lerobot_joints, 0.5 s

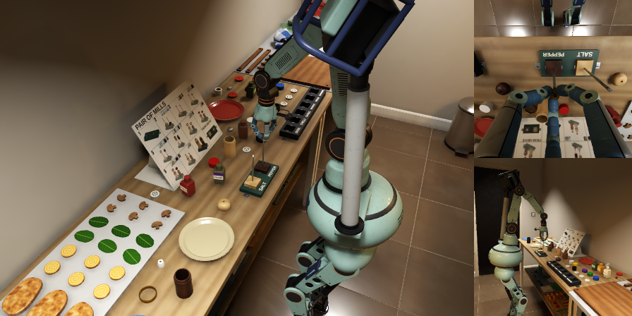R joints 14 -1 135 3 39 -73, 296 -74 177, 1 0 -100, 54 84 1, 9, tips 0 -10 146, 11 7 146, -13 8 146. Torso joints 294. Base. Camera -110 1127 1088, 31 -71 -63, -92 -39 -1
{"j1.pos": 14.2, "j2.pos": -1.0, "j3.pos": 135.0, "j4.pos": 3.0, "j5.pos": 39.3, "j6.pos": -73.4, "grip.pos": 7, "thumb_x.pos": 0.0, "thumb_y.pos": -9.5, "thumb_z.pos": 145.9, "index_x.pos": 11.4, "index_y.pos": 7.5, "index_z.pos": 146.1, "middle_x.pos": -12.7, "middle_y.pos": 7.7, "middle_z.pos": 146.0, "t1.pos": 294.3, "forward.pos": 0.0, "left.pos": 0.0, "turn_left.pos": 0.0}

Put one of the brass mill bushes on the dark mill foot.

{"j1.pos": 14.1, "j2.pos": -0.3, "j3.pos": 135.3, "j4.pos": 3.1, "j5.pos": 38.4, "j6.pos": -73.5, "grip.pos": 0, "thumb_x.pos": -1.0, "thumb_y.pos": 1.4, "thumb_z.pos": 139.9, "index_x.pos": -4.4, "index_y.pos": 1.4, "index_z.pos": 138.0, "middle_x.pos": 5.4, "middle_y.pos": -2.1, "middle_z.pos": 135.0, "t1.pos": 294.3, "forward.pos": 0.0, "left.pos": -0.2, "turn_left.pos": 0.0}
